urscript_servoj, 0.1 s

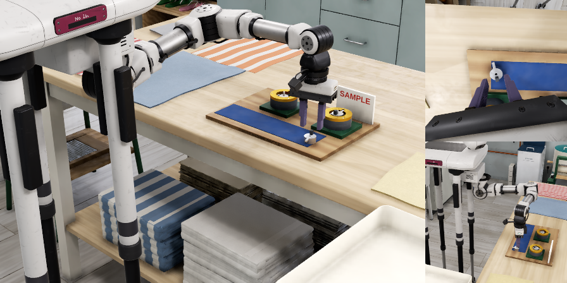R joints 0 100 85 99 79 94 70, 568 -392 66, 0 0 -100, -18 98 0, 34. Torso joints 627. Base. Camera -890 -1227 834, 70 56 -44, 62 -79 -1
servoj([-0.0047, 1.7460, 1.4837, 1.7325, 1.3842, 1.6321, 1.2249])
rq_move(175)
set_torso([0.627])
set_base([0.000, 0.000, 0.0000])

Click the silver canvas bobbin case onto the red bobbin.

servoj([-0.0082, 1.7295, 1.5038, 1.7435, 1.4032, 1.6141, 1.2127])
rq_move(203)
